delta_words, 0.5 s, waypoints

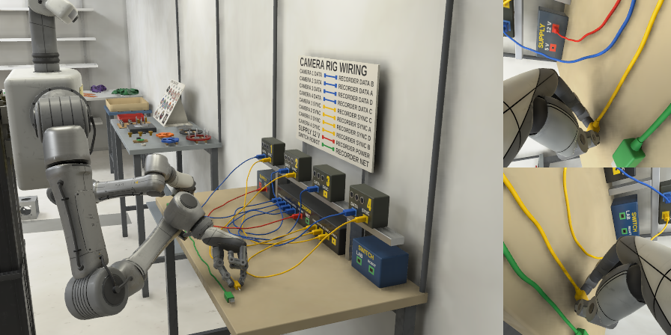R -42 634 1202, 21 77 -61, 94 0 33, 1, tips 17 38 133, 18 63 135, 7 48 70, -11 45 61. L -264 634 1858, -21 77 61, -95 0 -32, 0, tips 17 -39 134, 18 -63 135, 7 -48 69, -11 -45 61. Base. Camera 652, 0 27 96, 100 0 0

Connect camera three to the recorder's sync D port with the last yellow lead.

R right 25 up 60 away 12 ccw 9 close 1t502516495i502485494m500500498r500500500 L right 26 up 72 cw 9 open 1t504466483i507535481m500500499r500500499 B500500500
